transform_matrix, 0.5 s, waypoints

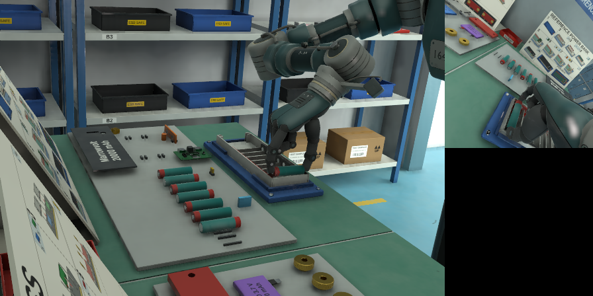R 460 4 53, 4 0 -100, 100 -1 4, 40, tips 15 10 124, 15 84 125, 6 45 62, -10 43 56, -22 41 51. Base. Camera 987 770 419, -42 -84 -35, -90 42 7
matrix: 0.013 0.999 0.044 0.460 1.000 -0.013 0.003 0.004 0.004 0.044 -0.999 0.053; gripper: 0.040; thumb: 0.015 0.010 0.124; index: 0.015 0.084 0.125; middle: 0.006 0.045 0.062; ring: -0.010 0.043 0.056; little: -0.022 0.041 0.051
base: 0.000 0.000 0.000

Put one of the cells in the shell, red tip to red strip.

matrix: 0.014 0.999 0.046 0.460 1.000 -0.015 0.005 0.004 0.006 0.046 -0.999 0.050; gripper: 0.043; thumb: 0.015 0.008 0.124; index: 0.015 0.086 0.125; little: -0.021 0.041 0.052
base: 0.000 0.000 -0.001
